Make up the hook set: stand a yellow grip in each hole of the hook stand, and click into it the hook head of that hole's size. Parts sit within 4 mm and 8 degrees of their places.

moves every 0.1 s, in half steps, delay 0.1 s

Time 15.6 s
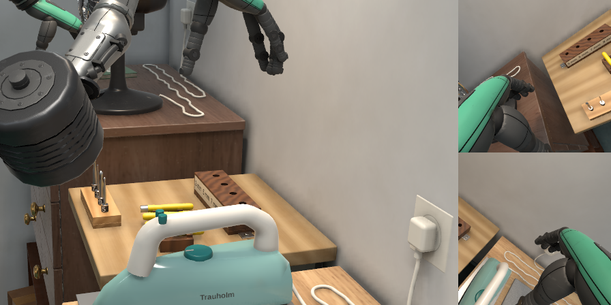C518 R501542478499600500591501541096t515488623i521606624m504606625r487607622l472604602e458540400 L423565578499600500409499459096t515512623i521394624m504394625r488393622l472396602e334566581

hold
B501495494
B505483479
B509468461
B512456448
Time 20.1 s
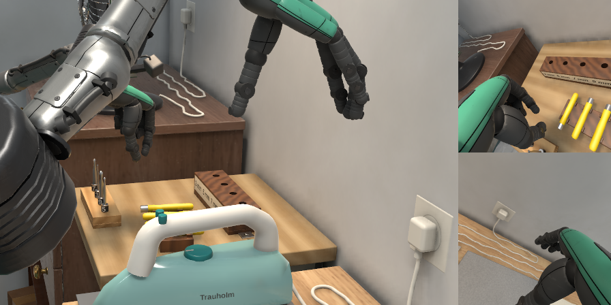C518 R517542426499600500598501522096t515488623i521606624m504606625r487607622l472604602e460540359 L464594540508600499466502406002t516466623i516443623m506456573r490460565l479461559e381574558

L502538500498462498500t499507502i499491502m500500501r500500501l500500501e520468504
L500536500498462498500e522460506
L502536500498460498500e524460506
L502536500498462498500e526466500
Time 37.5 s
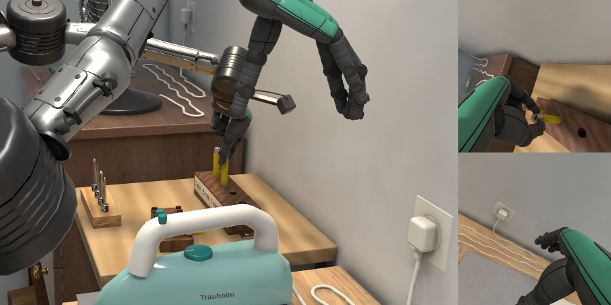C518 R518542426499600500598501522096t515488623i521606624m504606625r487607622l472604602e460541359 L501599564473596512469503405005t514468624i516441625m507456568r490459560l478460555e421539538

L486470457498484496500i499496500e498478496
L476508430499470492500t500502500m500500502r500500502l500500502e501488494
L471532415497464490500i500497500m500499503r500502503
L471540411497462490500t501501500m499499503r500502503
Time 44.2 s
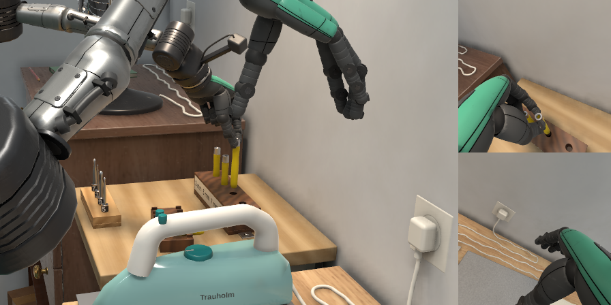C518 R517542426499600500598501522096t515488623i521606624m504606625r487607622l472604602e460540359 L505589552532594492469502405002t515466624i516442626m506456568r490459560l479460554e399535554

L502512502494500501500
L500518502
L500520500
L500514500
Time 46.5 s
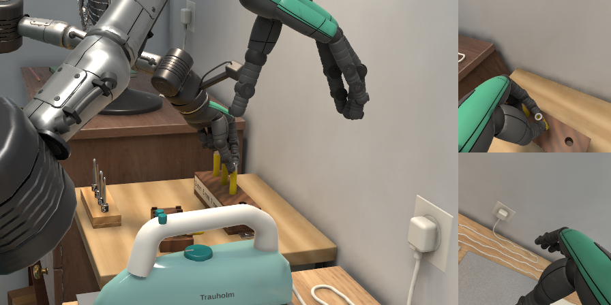C518 R518542426499600500598501522096t515488623i521606624m504606625r487607622l472604602e460540359 L504599553531594488469498405004t515468625i516441626m506456568r490459560l479460554e399539555

L469468463501488506500t500505500i499493500m500500501r500500501l500500501e500476496
L447502437501476510500t500503500i499494500m500500502r500500502l500500502e509482493
L436528422501470514500i500496500m500500505
L434532420503470514500m500500505r500500502l500500502
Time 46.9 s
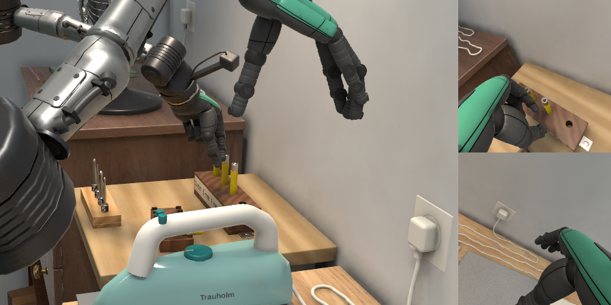C518 R517542426499600500598501522096t515488623i521606624m504606625r487607622l472604602e460540359 L496596544528596492480498402011t515472625i515435626m507456569r490459561l478460556e399536554

L433534418503470514500r500500502
L432536420501470514500r500500502l500500502e538498477
L434536422501470514500r500500502e540496473
L438532427501472514500m500500501r500500502
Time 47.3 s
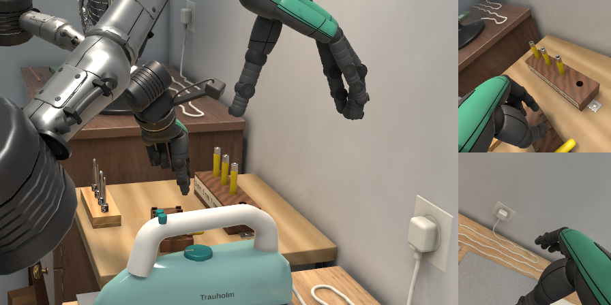C518 R517542426499600500598501522096t515488623i521606624m504606625r487607622l472604602e460541359 L482604527520598499502499400011t515472625i515434626m507457573r490459564l478460558e404535551

L447526435501476512500l500501501
L458524450501482510500r500501501
L473516468499488508500r500501501l501501501
L486508481
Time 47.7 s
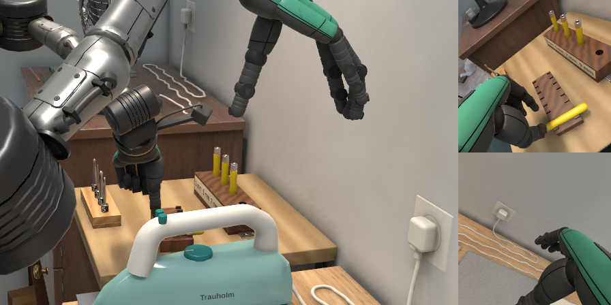C518 R517542426499600500598501522096t515488623i521606624m504606625r487607622l472604602e460540359 L471609515512599503519501402011t515472625i515434626m507457574r490459566l478461559e413537545

L493502491500498502500
L496500498
hold
hold
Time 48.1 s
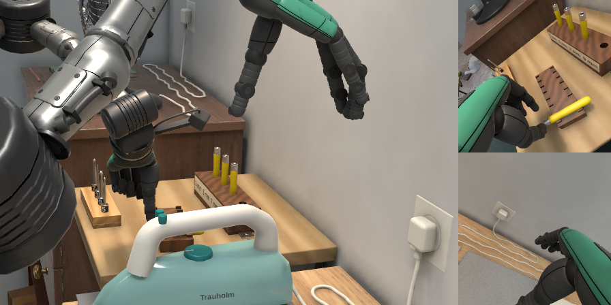C518 R517542426499600500598501522096t515488623i521606624m504606625r487607622l472604602e460540359 L470609514511599503520501402011t515472625i515434626m507457574r490460566l479461559e413537545

hold
hold
L500522500
L500544500
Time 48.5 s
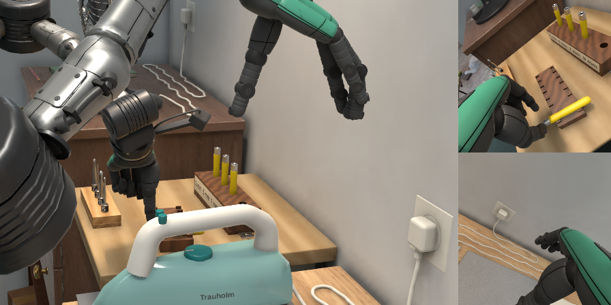C518 R517542426499600500598501522096t515488623i521606624m504606625r487607622l472604602e460540359 L470610514511599503520501402011t515472625i515434626m507457574r490460566l479461559e413537545

L502546500
L502532500498498500500e506508497
L500516502
hold
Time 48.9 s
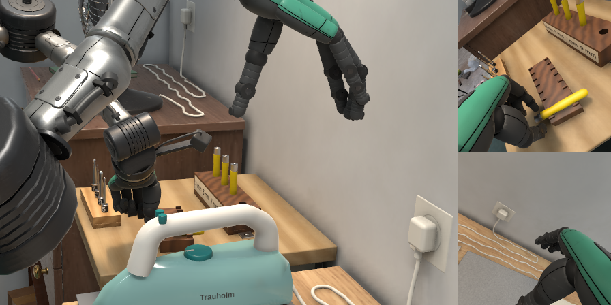C518 R518542426499600500598501522096t515488623i521606624m504606625r487607622l472604602e460540359 L470618514511599502520500402011t515472625i515434626m507457574r490460566l479461559e415540544

hold
hold
Lt500497500i500504500
Lt500494500i500507500
hold
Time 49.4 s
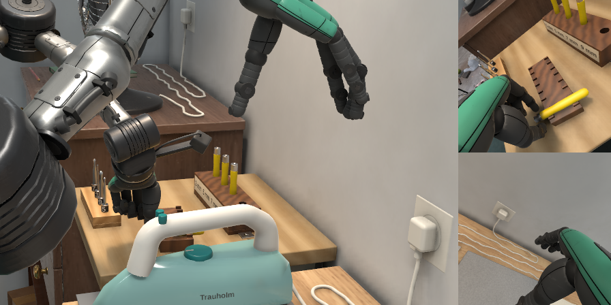C518 R517542426499600500598501522096t515488623i521606624m504606625r487607622l472604602e460540359 L470619514511599502520500402009t515470625i515436626m507457574r490460566l479461559e415540544

Lt500495500i501507500
Li501507500
Lt500499499i501505499
L500494500t500498499i500503498m500500499r500500499
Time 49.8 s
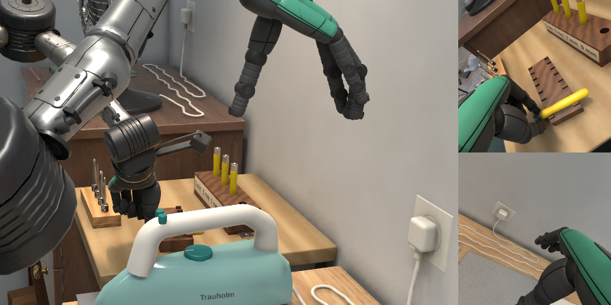C518 R517542426499600500598501522096t515488623i521606624m504606625r487607622l472604602e460540359 L470619514511599502520500402002t515467625i516442627m507457574r490460566l479461559e415540544

L500470500l500500499
L500442498i500501499m500500498
L498418500r500500499l500500499
L498408500e481464506
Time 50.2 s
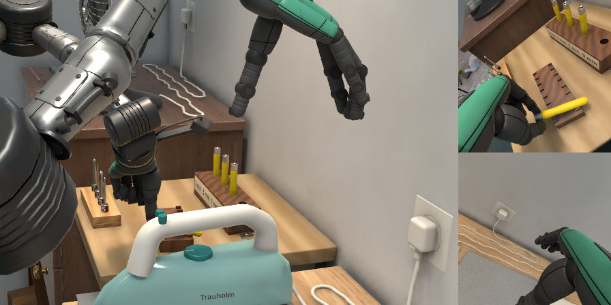C518 R518542426499600500598501522096t515488623i521606624m504606625r487607622l472604602e460540359 L470608514511599502521500402002t515467625i516443625m507456573r490460565l479461559e413537545

L498416500e486456501
L500432500e487450493
L500452500e491462493
L498474500e496484496
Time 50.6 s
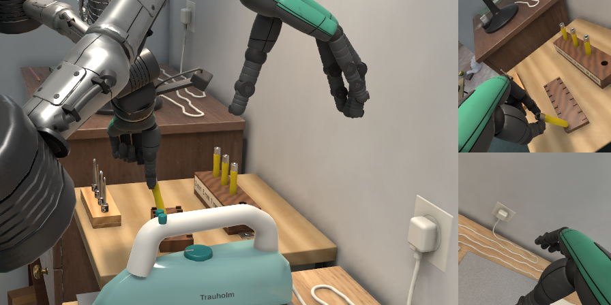C518 R517542426499600500598501522096t515488623i521606624m504606625r487607622l472604602e460541359 L470593514511599502521500402002t515467624i516443625m507456572r490460564l479461558e410528544

L502486500
L500496500
hold
hold
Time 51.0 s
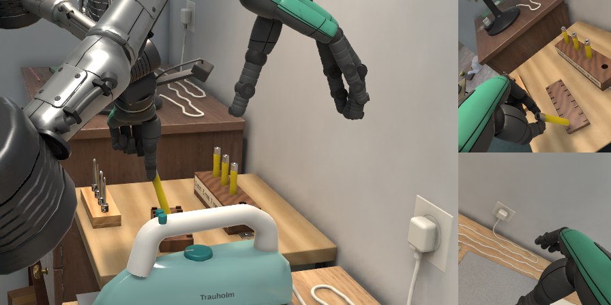C518 R517542426499600500598501522096t515488623i521606624m504606625r487607622l472604602e460540359 L470592514511599502521500402002t515467624i516443625m507456572r490460564l479461558e410527544

L517498511501510506500t500497499
L536494527503518510500m500500499r500500499l500500499
L553492537503524514500t501496499
L561492541502528518500i501503499
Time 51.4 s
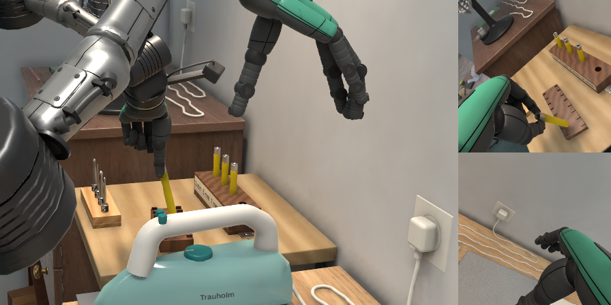C518 R517542426499600500598501522096t515488623i521606624m504606625r487607622l472604602e460540359 L475591518506600503512502401001t515466624i516443625m507456572r490460564l478461558e410527543

L565490544504530518500m500500499
L563490543504530518500i500503499r500499499e518496481
L563492541504532518500t500497500l501500499e522498478
L563492541505532516500e524500476
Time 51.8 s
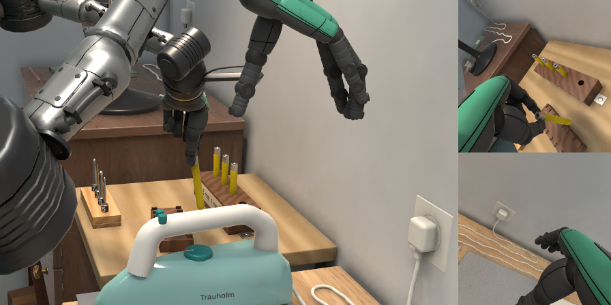C518 R517542426499600500598501522096t515488623i521606624m504606625r487607622l472604602e460540359 L488589527491600505490504401001t515466624i516443625m507456571r490459563l478461557e415527540

L559494539505530516500e526504474
L555496539503526514500
L555500539501516510500
L553500539
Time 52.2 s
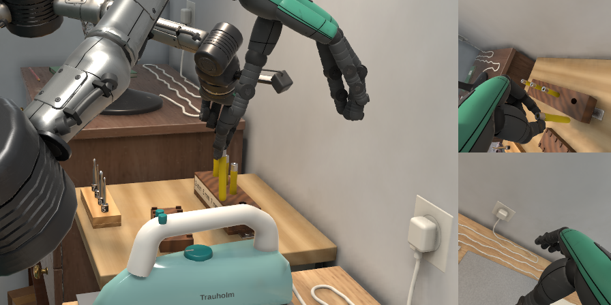C518 R518542426499600500598501522096t515488623i521606624m504606625r487607622l472604602e460541359 L500588535480598510470503405001t515466625i516443625m507456571r490459563l479461557e420528535

L542502530502502498500
L526502520
L513502509
hold
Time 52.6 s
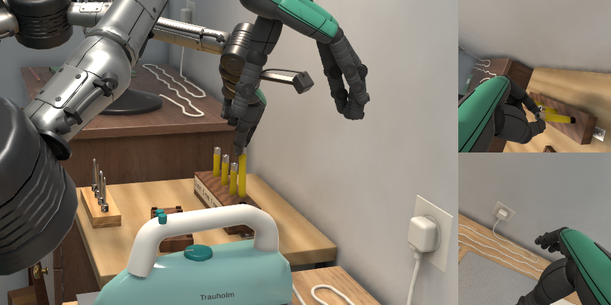C518 R518542426499600500598501522096t515488623i521606624m504606625r487607622l472604602e460540359 L508589541480597511469504405001t515466625i516443625m507456571r490459563l479461557e425532529

hold
hold
L500504500496500500500
L498512500494500501500
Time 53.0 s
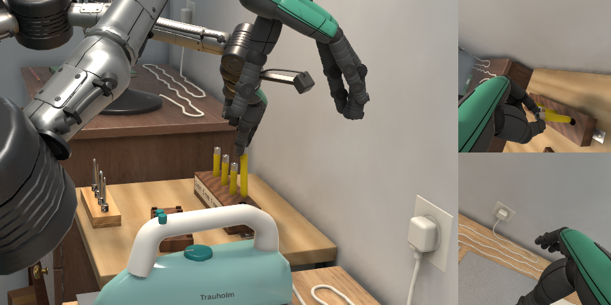C518 R517542426499600500598501522096t515488623i521606624m504606625r487607622l472604602e460540359 L508589541480598510469503405001t515466625i516443625m507456571r490459563l479461557e425532530

L498520500
L500522500
L500514500
hold
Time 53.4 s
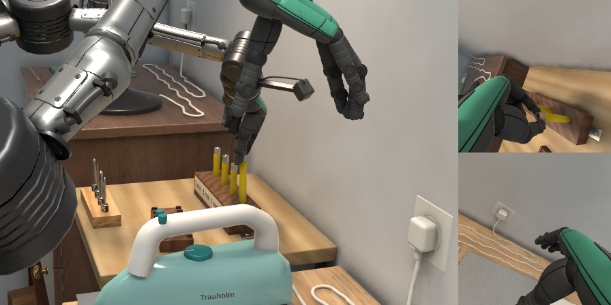C518 R517542426499600500598501522096t515488623i521606624m504606625r487607622l472604602e460540359 L508593541480598508469501405001t515466625i516443625m507456571r490459563l479461557e426534530

hold
hold
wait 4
L502514498498498500500
L504528498
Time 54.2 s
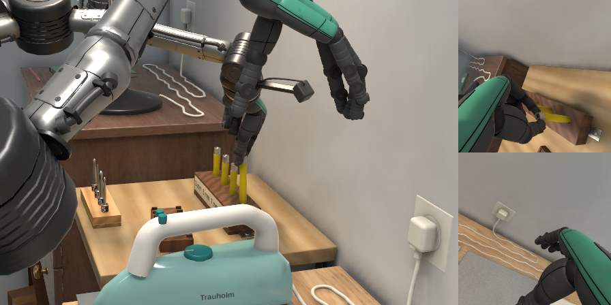C518 R517542426499600500598501522096t515488623i521606624m504606625r487607622l472604602e460540359 L508593541480598508469501405001t515466625i516443625m507456571r490459563l479461557e426534530

L504536498500500502500e507510491
L502530500
L500518500
L500506500
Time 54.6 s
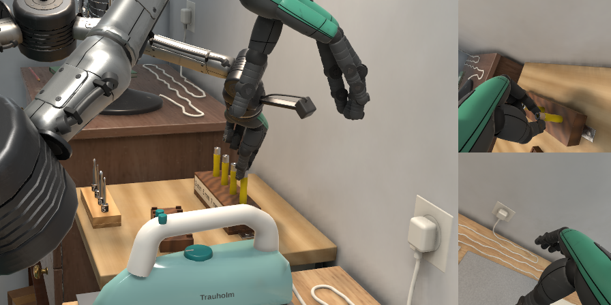C518 R518542426499600500598501522096t515488623i521606624m504606625r487607622l472604602e460540359 L509600541479597507469501405001t515466625i516443625m507456571r490459563l479461557e427536528

hold
hold
L498500500t500498499i500502500
L498502500t500499500i500501500
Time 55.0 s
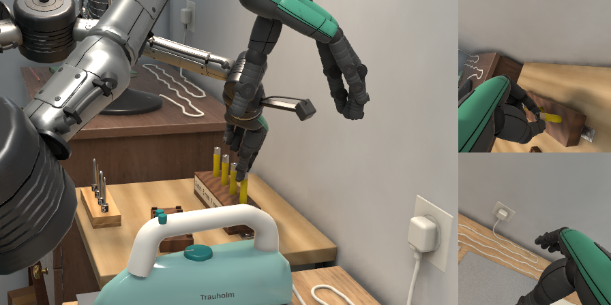C518 R517542426499600500598501522096t515488623i521606624m504606625r487607622l472604602e460540359 L509601541479597507469501405001t515466625i516443625m507456571r490459563l479461557e428537528

Lt500501500i500499500
L500496500t500502500
L496468500t500502500i500498500
L490444501500502500500t500503500i499497500
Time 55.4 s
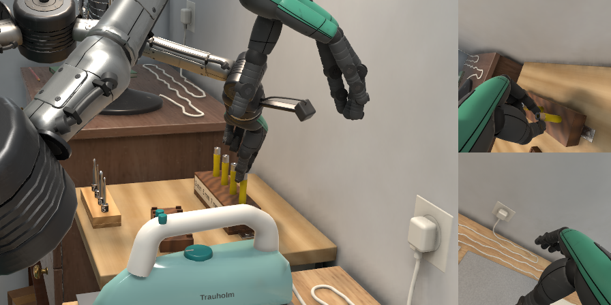C518 R517542426499600500598501522096t515488623i521606624m504606625r487607622l472604602e460540359 L508600541479597508469501405003t515467625i516442626m507456571r490459563l479461557e427537528

L470452503498514498500t500505500i499494500m500500501r500500501l500500501
L451480504494528498500t500504500m500500502r500500502l500500502
L439498507492536495500t500502500
L435502509492538495500m499500502r500500502l500500502e411486575
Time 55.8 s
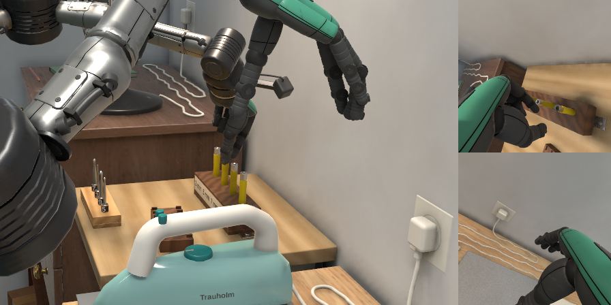C518 R517542426499600500598501522096t515488623i521606624m504606625r487607622l472604602e460540359 L500593542483598508453499412011t515472625i515436626m507456573r490459564l479461558e415531541

L433504506494536496500
L433504504494536498500r500501501
L431508504492536497500
L433504506492538497500
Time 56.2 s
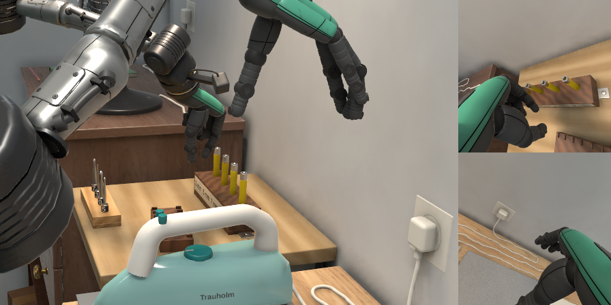C518 R517542426499600500598501522096t515488623i521606624m504606625r487607622l472604602e460540358 L486594543488599508431497427011t515472625i515436626m506456574r490460566l479461559e396532554

L435504507492538495500
L435504507494536496500
L433506506494536496500
L435504507494536496500
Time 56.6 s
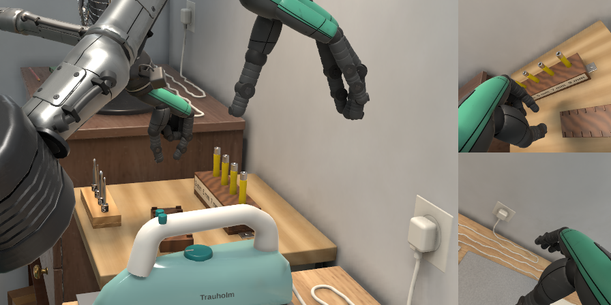C518 R517542426499600500598501522096t515488623i521606624m504606625r487607622l472604602e460540359 L474595544492600506416497446011t515472625i515436626m506456574r490460566l479461559e380538561

L435504507492536497500
L433506508492536497500
L433506508494536498500e407564488
L435504509494536496500e415570481
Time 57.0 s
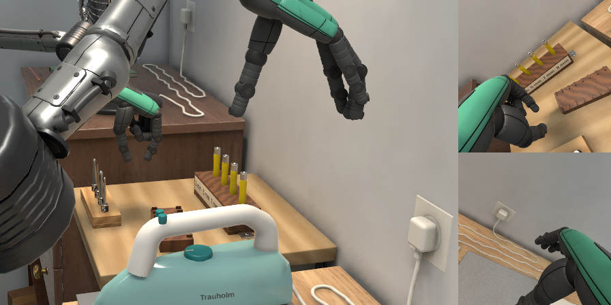C518 R517542426499600500598501522096t515488623i521606624m504606625r487607622l472604602e460540359 L458596546497600503404498473011t515472625i515436626m506456574r490460566l479461559e354552562

L441504507494534496500
L447504506494530498500
L457504504496524500500
L472502504498518500500
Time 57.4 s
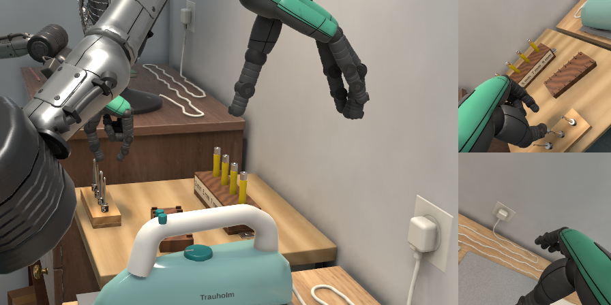C518 R517542426499600500598501522096t515488623i521606624m504606625r487607622l472604602e460540359 L448597547500600499400499493011t515472625i515436626m506456574r490460566l479461559e342562558

L484502503498510500500
L492502501
hold
hold
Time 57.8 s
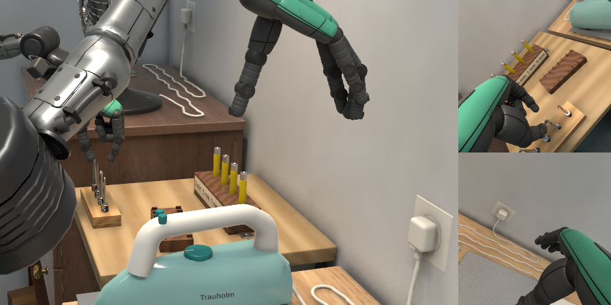C518 R517542426499600500598501522096t515488623i521606624m504606625r487607622l472604602e460540359 L445597547500600498400500499011t515472625i515436626m506456574r490460566l479461559e338565556

hold
L500520500
L498542500500502500500
L498550500
L498544502502500500500e494508496
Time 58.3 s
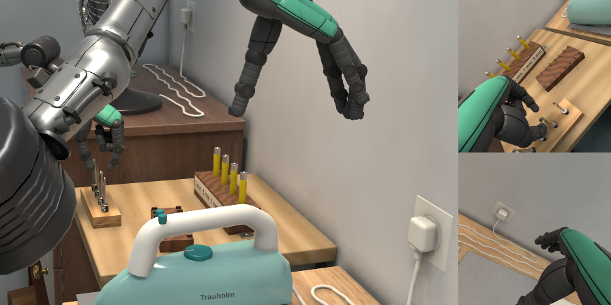C518 R517542426499600500598501522096t515488623i521606624m504606625r487607622l472604602e460540359 L445604547499600498400499500011t515472625i515436626m506456574r490460566l479461559e337565555

L498534502
L500520500
L500510500
hold
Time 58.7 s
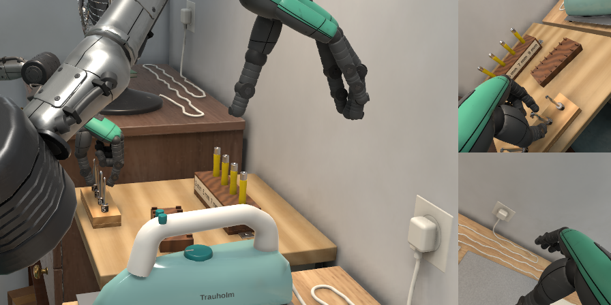C518 R517542426499600500598501522096t515488623i521606624m504606625r487607622l472604602e460540359 L445609548499600499400499500011t515472625i515436626m506456574r490460566l479461559e337566555

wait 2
Lt500493500i501506500
hold
Lt500493500i501506500
Lt500493500i500506500
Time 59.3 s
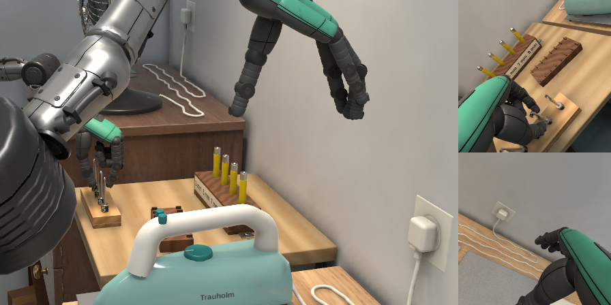C518 R517542426499600500598501522096t515488623i521606624m504606625r487607622l472604602e460540359 L445609548499600499400499500003t515466625i516441626m506456574r490460566l479461559e337566555

Lt500494499i500506500
Lt500498499i500503499
Lt500494497i501506497m500500499r500500499l500500499
Lt501490496i502509496m501500497r500500497l501500497
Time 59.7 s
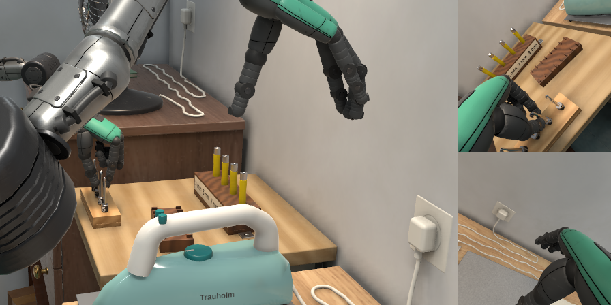C518 R517542426499600500598501522096t515488623i521606624m504606625r487607622l472604602e460540359 L445609548499600499400499500000t515464625i516443626m506456574r490460566l479461559e337566555

L500484500
L500456498m500500497r500500497
L504430498m500500497r500500497l501500498
L514414497m500500497l500500498
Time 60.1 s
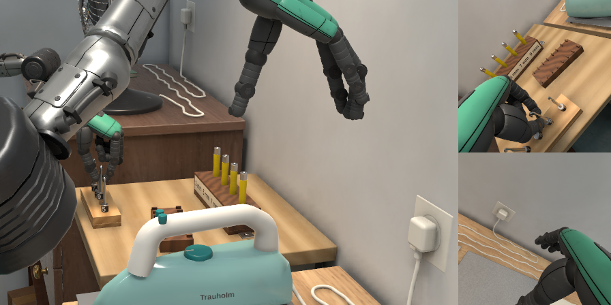C518 R517542426499600500598501522096t515488623i521606624m504606625r487607622l472604602e460540359 L445605548499600499400499500000t515463624i517444625m507456571r490460563l479461557e337565555

L539420495m500500497r500500497l500500498
L569442492500498498500m500500497r500500497l500500498
L589464489500496498500
L597476488500496498500t502491498m500500497r500499498l500499498
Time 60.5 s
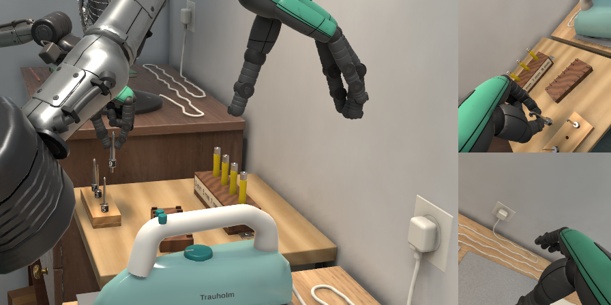C518 R517542426499600500598501522096t515488623i521606624m504606625r487607622l472604602e460540359 L453590547500600499400500499000t515463624i517444625m506456567r490460559l479461554e346558560

L597480488500496496500
L597482488e588438501
L599482488500496496500m500499498r499499499l500499499e589438493
L599480490501496494500e592442486
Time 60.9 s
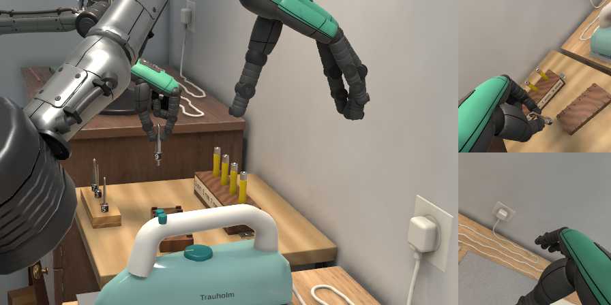C518 R517542426499600500598501522096t515488623i521606624m504606625r487607622l472604602e460540359 L473586544501600499400501497000t515463625i517444625m506456564r491459558l479460552e366544563

L599484490
L599484490501496494500r500499499l500499499
L591494490
L577504492
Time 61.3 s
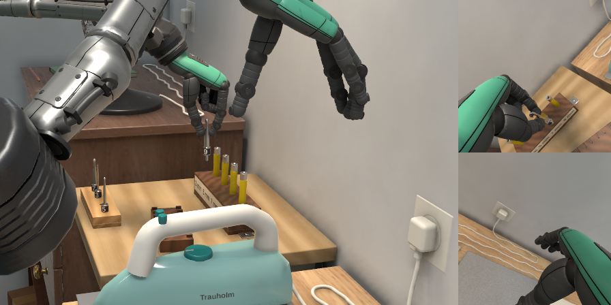C518 R518542426499600500598501522096t515488623i521606624m504606625r487607622l472604602e460540359 L497582542504600499400504494000t515463625i517444625m506455563r490458556l478458551e390533557

L557512495
L536516499
L520512502502498498500
hold
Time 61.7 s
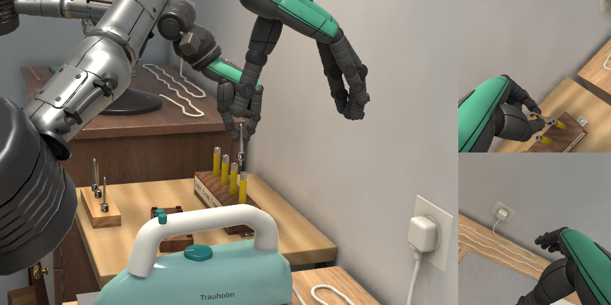C518 R518542426499600500598501522096t515488623i521606624m504606625r487607622l472604602e460540359 L508584540504600499400504494000t515463625i517444625m506455563r490458556l478458551e397532554

hold
L498500500
hold
L500504500
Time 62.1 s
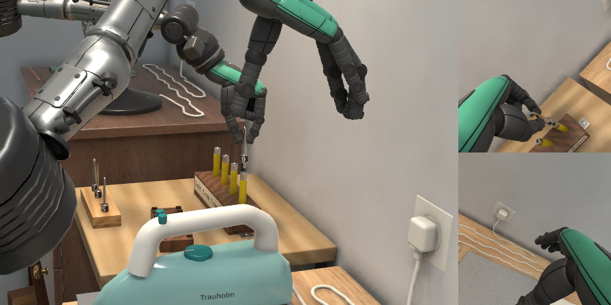C518 R517542426499600500598501522096t515488623i521606624m504606625r487607622l472604602e460540359 L509584540505600500400505493000t515463625i517444625m506455563r490458556l478458551e398533553

L500508500502500500500
L500512500e504494496
L500514500502500500500
L500512500
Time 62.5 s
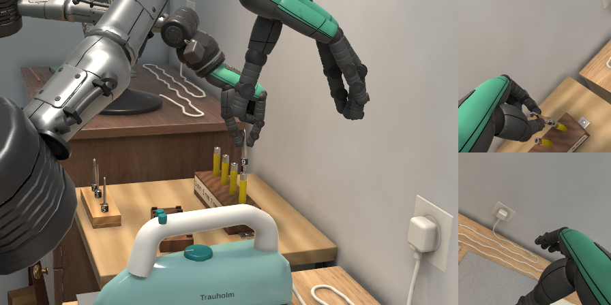C518 R517542426499600500598501522096t515488623i521606624m504606625r487607622l472604602e460541359 L509587541505600501400505493000t515463625i517444625m506455563r490458556l478458551e399532553

L500512500
L500510500
hold
hold
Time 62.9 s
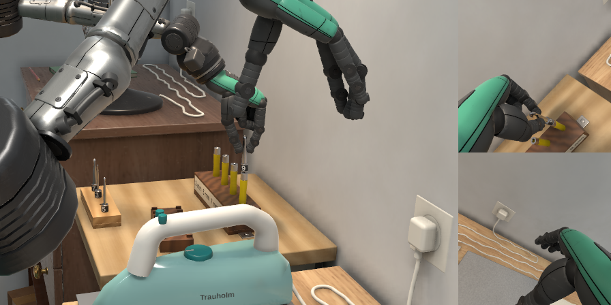C518 R517542426499600500598501522096t515488623i521606624m504606625r487607622l472604602e460541359 L509589540505600501400505493000t515463625i517444625m506455563r490458556l478458551e399533553

hold
L498500500t501495499i500504499
L500502500t499500500i500501500
Lt500501500i500499500
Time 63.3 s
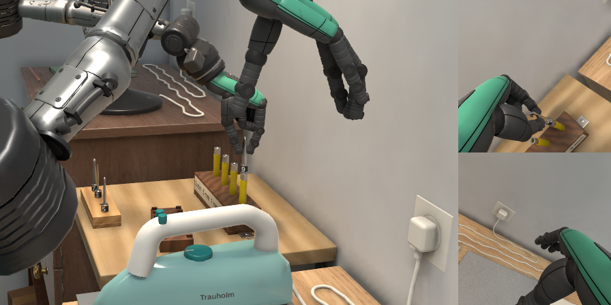C518 R517542426499600500598501522096t515488623i521606624m504606625r487607622l472604602e460541359 L509589540505600501400505493000t515463625i516443626m506455563r490458556l478458551e399533553

L500500502498500502500t500502500i500499500
L500490504488500505500t501502500i500498500
L500482504479500508500t501503500i500497500
L495484490483500507500t500508500i499492500m500502503r500501504l501502502
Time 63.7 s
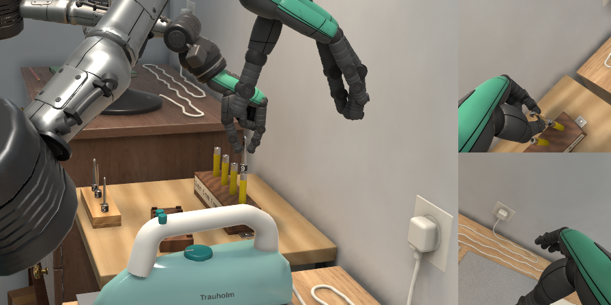C518 R517542426499600500598501522096t515488623i521606624m504606625r487607622l472604602e460541359 L509588541502600496400502493002t515465625i516441626m506455563r490458556l478458551e399533553

L488494475t500510500i499490500m500501504l500501503
L482498476m500501508r500503505l501502506
L477504490m500499505r500501505l500500504
L484512499m500500503r500500504l500500502
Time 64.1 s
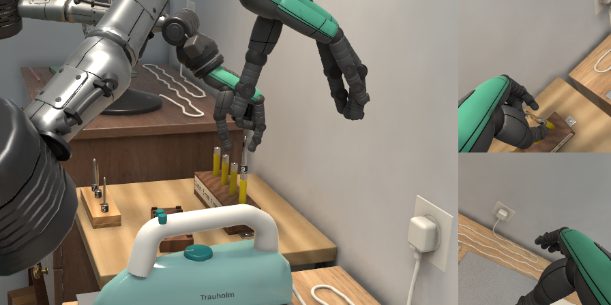C518 R517542426499600500598501522096t515488623i521606624m504606625r487607622l472604602e460541359 L505587537500600491400499493016t515475625i515431626m507456570r490461562l479460556e397534554

L496520502m500500502r500499503l500500502
L504522500500500504500m500500502r500500502
L506522501m500500502r500500502
L502530502499500506500m500500503l500500501
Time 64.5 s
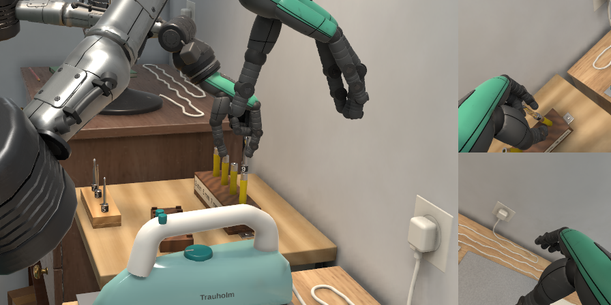C518 R517542426499600500598501522096t515488623i521606624m504606625r487607622l472604602e460541359 L506589537500600491400499493017t515476625i515431626m507456570r490460565l478460558e397534554

L500538504
L500538504497500508500m499500504
Lm499500505l501501501
hold
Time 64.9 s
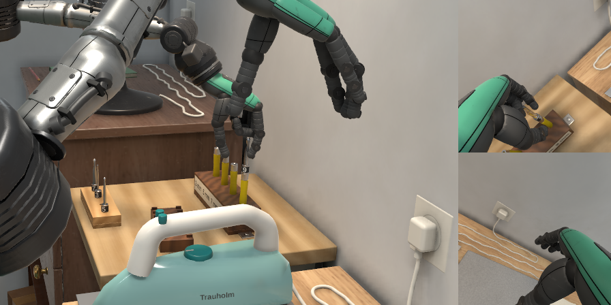C518 R517542426499600500598500522096t515488623i521606624m504606625r487607622l472604602e460541359 L506590537500600491400500493017t515476625i515431626m506457570r490460566l478460559e399535554

Lm500499506
L494532503t500495500i500504500e502500500
L490512501498500504500t500493498i500507498m500499504e494494501
L488486499498500502500t501479494i502520494m500499501r500500498l500499498
